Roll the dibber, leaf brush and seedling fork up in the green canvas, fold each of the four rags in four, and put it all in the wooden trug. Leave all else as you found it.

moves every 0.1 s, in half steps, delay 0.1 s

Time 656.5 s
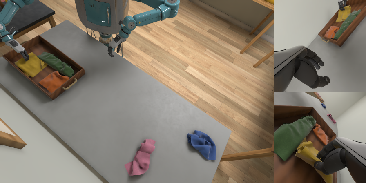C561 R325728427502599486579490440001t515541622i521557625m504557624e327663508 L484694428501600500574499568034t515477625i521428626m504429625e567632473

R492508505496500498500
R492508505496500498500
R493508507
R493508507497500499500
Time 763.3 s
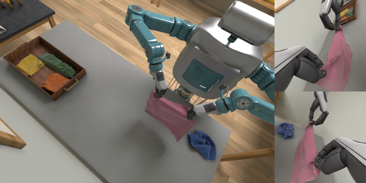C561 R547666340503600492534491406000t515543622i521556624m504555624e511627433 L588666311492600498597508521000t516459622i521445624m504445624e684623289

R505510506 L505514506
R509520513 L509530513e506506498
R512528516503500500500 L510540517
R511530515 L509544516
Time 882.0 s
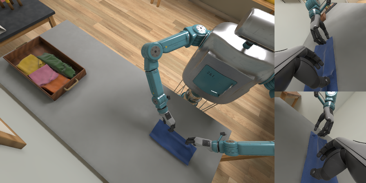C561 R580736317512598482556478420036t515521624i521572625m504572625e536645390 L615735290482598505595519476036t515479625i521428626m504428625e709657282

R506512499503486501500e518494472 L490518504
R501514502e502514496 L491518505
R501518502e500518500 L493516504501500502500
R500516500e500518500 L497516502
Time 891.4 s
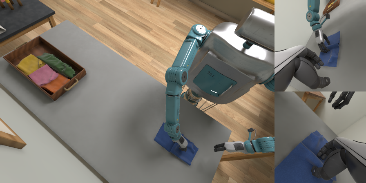C561 R595743290500600499580499440032t516528622i521573624m504576624e570652358 L650715281491600500599509508036t515479624i521428626m504428625e744644293

Rt500503500i500495500m500496500
R498508501t500501500i500497500
Rt500499500i500498500
Rt499498501m500499501
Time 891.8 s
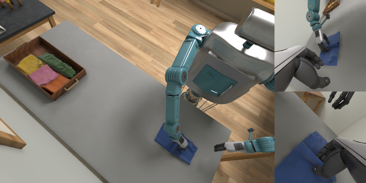C561 R595743290500600499580499440024t516531623i521568624m504571624e569652359 L650715281491600500599509508036t515479624i521428626m504428625e744644293

Rm500499501
hold
Rt500503500i500496500m500497500
Rt500509498i500492499m500495499
R499506503t500510497m500495499
R499506503t500510497i499492498m500495499
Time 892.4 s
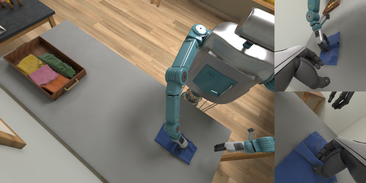C561 R595743290500600499580499440016t516534622i521564624m504566624e569652359 L650715281491600500599509508036t515479624i521428626m504428625e744644293

R498506501t501507499i499495499m500496500
R498506501i500496499
R498506501i500496499m500498500
R499508503t500504499i500495499m500497500
Rt500505499i500495499m500497500
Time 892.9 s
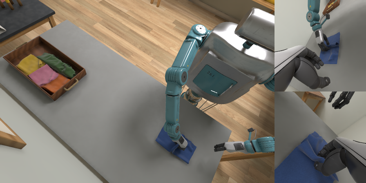C561 R595743290500600499580499440004t517541621i521559623m504562624e570653359 L650715281491600500599509508036t515479624i521428626m504428625e744644293

Ri500495499m500497500
Ri500495499m500497500
Rt500506498i500494498m500496499
hold
R499508503
Ri499494498
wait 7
R499502503
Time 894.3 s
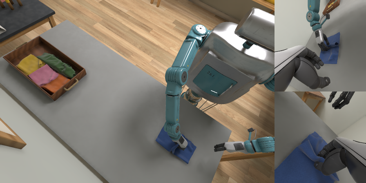C561 R595743290500600499580499440002t516542622i520557624m504559624e569652359 L650715281491600500599509508036t515479624i521428626m504428625e744644293

R499496503
R498490501503500501500t500507498
R498482501e490488504
R500478500e487484506
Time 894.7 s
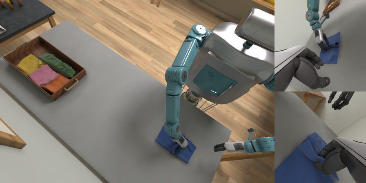C561 R595742291500600500580500440002t516542622i520557624m504558624e569651358 L650715281492600500599508508036t515479624i521428626m504428625e744644293

R500474500i500493498m500497499e487480506
R500470500e489476505
R500464500e487474506
R499458498t500508497e484472508
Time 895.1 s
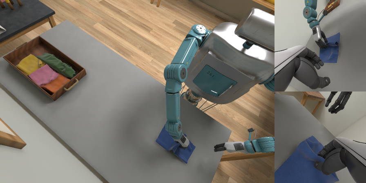C561 R595736291500600500580500440001t516542622i521557624m504558624e567647359 L650715281491600500599509508036t515479624i521428626m504428625e744644293

R502452499i500492497e484468508
R500446500e481466511
R500440500e481466511
R500438500m501497499e481468514
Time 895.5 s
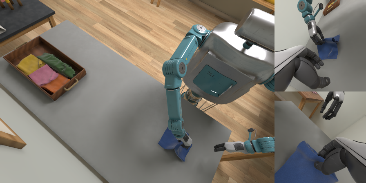C561 R595726291500600500580500440001t516541622i521557624m504558624e563640361 L650715281491600500599509508036t515479624i521428626m504428625e744644293

R500438500500502500500e481468514
R494434501500504500500e478466518
R489430505502504499500t500508497e476468522
R481430507502504499500e472474527
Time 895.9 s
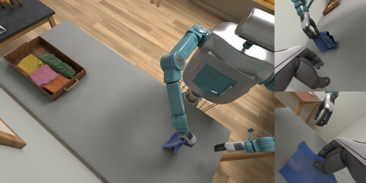C561 R594712291500600500579500439001t516541622i521557624m505558624e559633364 L650715281491600500599509508036t515479624i521428626m504428625e744644293

R473434509500504500500e473470528
R468442513500508500500e476464529
R462450518500510500500
R450460526500512500500
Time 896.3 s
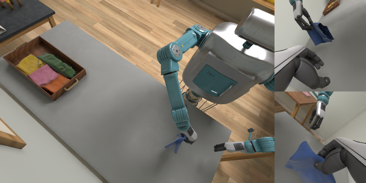C561 R589699293500600500576500435001t516541622i521557624m505558624e553626370 L650715281492600500599508508036t515479624i521428626m504428625e744644293

R439462530500512500500
R431468537502512499500
R429472541502512499500
R431480540500512500500i499492498
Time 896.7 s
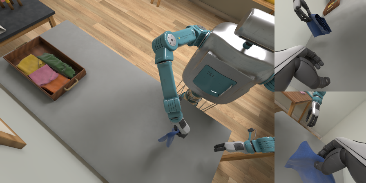C561 R576692300500600500570500429001t516541622i521557624m505558624e546620379 L650715281491600500599509508036t515479624i521428626m504428625e744644293

R435488540501512502500
R439494538503510501500
R440494537502510499500t501509497i500492497m500497499
R442496535500510500500
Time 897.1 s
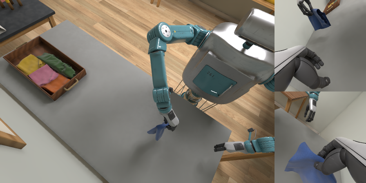C561 R562689308500600501564501423001t516541622i520557625m505557624e540618390 L650715281491600500599509508036t515479624i521428626m504428625e744644293

R445496533500508500500
R448496534501508502500m500496499
R450496533501508502500t500510496
R452498532500508500500e484510538
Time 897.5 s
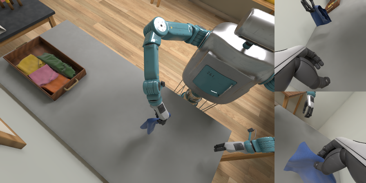C561 R551688315500600501559501419001t516541623i521556625m505557624e536618399 L650715281491600500599509508036t515479624i521428626m504428625e744644293

R454500528500508500500i499492497e482520537
R456500527500506500500
R460498527500506500500
R463498525500506500500
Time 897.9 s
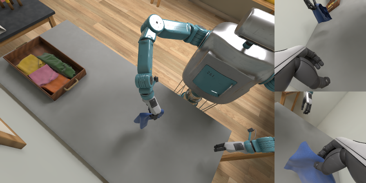C561 R541688321500600500555500416001t516541623i521556625m504557624e533621407 L650715281491600500599509508036t515479624i521428626m504428625e744644293

R469500522501506502500
R480500513
R491500505
hold
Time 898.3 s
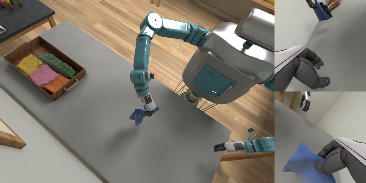C561 R536688325499600501552501415001t516541623i521556625m504557624e532621411 L650715281491600500599509508036t515479624i521428626m504428625e744644293

hold
hold
hold
hold
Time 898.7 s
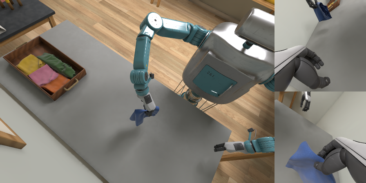C561 R536688325499600501552501415001t516541623i521556625m504557624e531621411 L650715281492600500599508508036t515479624i521428626m504428625e744644293

hold
hold
hold
hold
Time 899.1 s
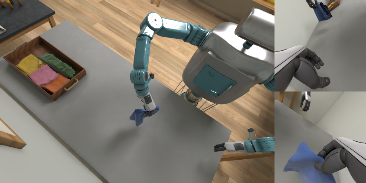C561 R536688325499600501552501415001t516541623i521556625m504557624e531621411 L650715281491600500599509508036t515479624i521428626m504428625e744644293

hold
hold
hold
hold
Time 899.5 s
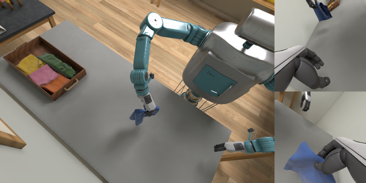C561 R536688325499600501552501415001t516541623i521556625m504557624e531621411 L650715281491600500599509508036t515479624i521428626m504428625e744644293

hold
hold
hold
hold
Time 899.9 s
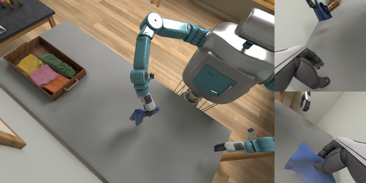C561 R536688325499600501552501415001t516541623i521556625m504557624e532621411 L650715281491600500599509508036t515479624i521428626m504428625e744644293

hold
hold
hold
hold
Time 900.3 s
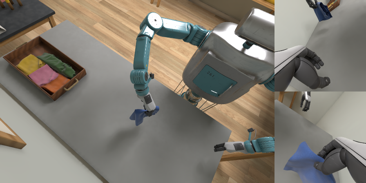C561 R536688325499600501552501415001t516541623i521556625m504557624e531621411 L650715281491600500599509508036t515479624i521428626m504428625e744644293

hold
hold
B500498500
B499495501
B498490503
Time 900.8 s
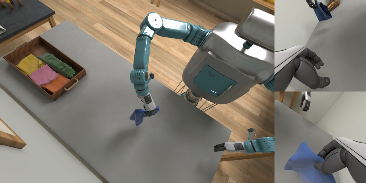C561 R536688325499600501552501415001t516541623i521556625m504557624e531621411 L649715281491600500599509508036t515479624i521428626m504428625e744644293

R499500503499500498500 B497485504
B497480504
R498500501 B496475505
B495471507
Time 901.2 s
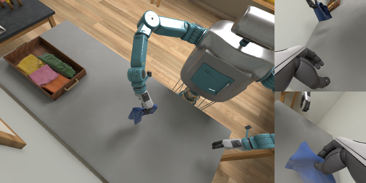C561 R532688328500600500553500415001t516541623i521556625m504557624e527621415 L646715285491600500599509509036t515479624i521428626m504428625e741644298

B494466508
B494462509
B493458510
B493454511
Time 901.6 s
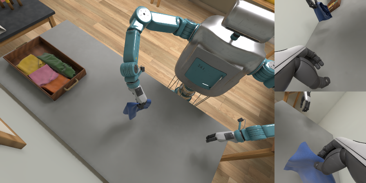C561 R524688335500600500555500417001t516541623i521556625m504557624e516621422 L639715295491600499599509512036t515479624i521428626m504428625e732644310

B492450512
B491446513
B491443513
B491440514
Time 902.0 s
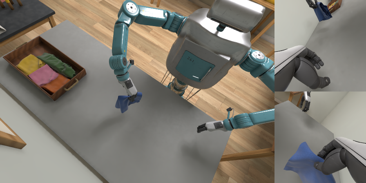C561 R510688345500600501558501419001t516541623i521556625m504557624e500621432 L627715310491600499598509515036t515479624i521428626m504428625e720644328

B490438514
B489435515
B489433516
B489431516
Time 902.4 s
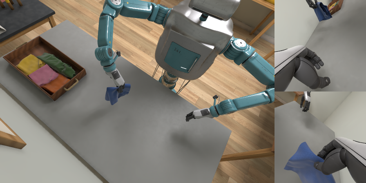C561 R493688358500600500562501421001t516541623i521556625m504557624e479621444 L611715328491600499598509520036t515479624i521428626m504428625e703644350

B489429516
B489428517
B489427517
B489427517
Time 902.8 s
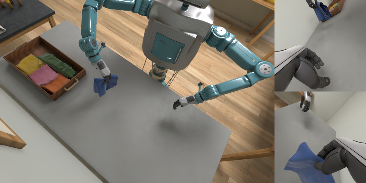C561 R473688372500600500565500424001t516541623i521556625m504557624e454621456 L592715347492600498597509524036t515479624i521428626m504428625e683644374

B489427517
B489427517
B488428517
B488428517
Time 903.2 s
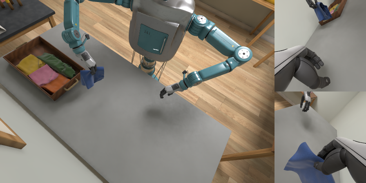C561 R451688384500600500569500428001t516541623i521556625m504557624e428621468 L571715366492600498595509529036t515479624i521428626m504428625e661644398

B489429517
B490431516
B490433515
B489435515
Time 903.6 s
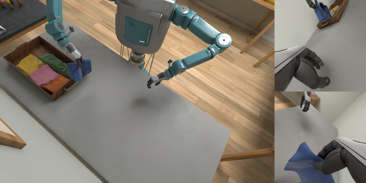C561 R429688395500600500573500432001t516541623i521556625m504557624e402621478 L551715383492600497594509534036t515479624i521428626m504428625e639644419

B490438515
B490440514
B491443513
B492447513
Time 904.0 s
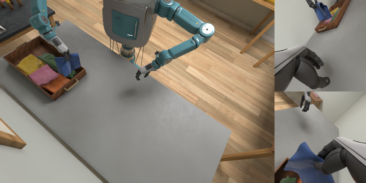C561 R410688405500600500576500435001t516541623i521556625m504557624e379621485 L531715398492600497592509538036t515479624i521428626m504428625e618644438

B492450512
B492454511
B493458510
B494462509
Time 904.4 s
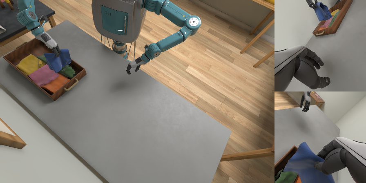C561 R394688411500600500578500438001t516541623i521556625m504556624e360621491 L516715409492600497590508542036t515479624i521428626m504428625e600644452

B495466508
B495471506
B496476505
B496480505
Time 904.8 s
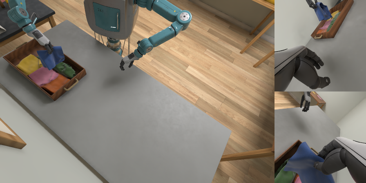C561 R382688415500600500580500440001t516541623i521556625m504556624e347621494 L504715416492600497589508544036t515479624i521428626m504428625e588644461

B497485504
B498490502
hold
hold
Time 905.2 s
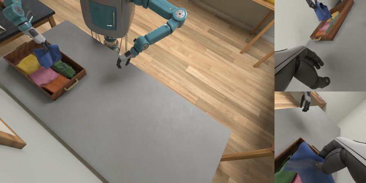C561 R377688417500600500580500441001t516541623i521556625m504556624e341621496 L499715419492600496589508545036t515479624i521428626m504428625e582644466

hold
hold
hold
hold
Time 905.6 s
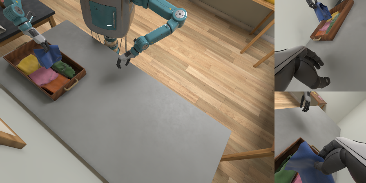C561 R378688417500600500580500441001t516541623i521556625m504556624e341621496 L499715419492600497589509545036t515479624i521428626m504428625e582644466

E490500
E466500
E436500
E416500
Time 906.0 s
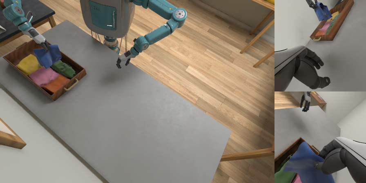C561 R378688417500600500580500441001t516541623i521556625m504556624e341621496 L499715419492600496589509545036t515479624i521428626m504428625e582644466

E416500
E439500
hold
hold
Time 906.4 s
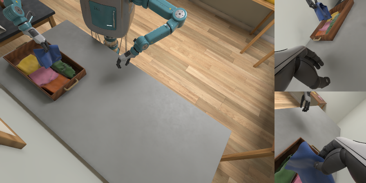C561 R377688417500600500580500441001t516541623i521556625m504556624e341621496 L499715419492600496589509545036t515479624i521428626m504428625e582644466

hold
hold
hold
hold
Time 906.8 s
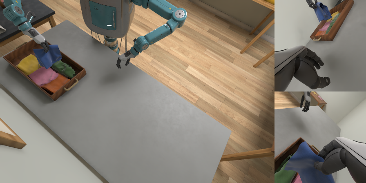C561 R377688417500600500580500441001t516541623i521556625m504556624e341621496 L499715419492600496589509545036t515479624i521428626m504428625e582644466

hold
hold
hold
hold
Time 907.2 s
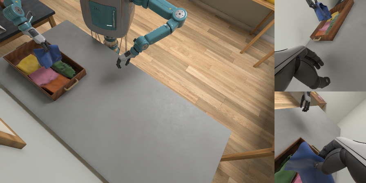C561 R377688417500600500580500441001t516541623i521556625m504556624e341621496 L499715419492600496589509545036t515479624i521428626m504428625e582644466

hold
hold
hold
hold
hold
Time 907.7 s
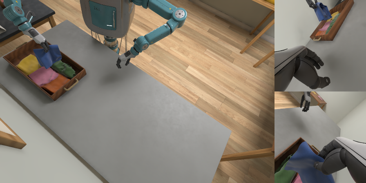C561 R377688417500600500580500441001t516541623i521556625m504556624e341621496 L499715419492600496589509545036t515479624i521428626m504428625e582644466

R502506484498498501500
R502514470498494501500
R500520461498492501500
R501520458497492502500
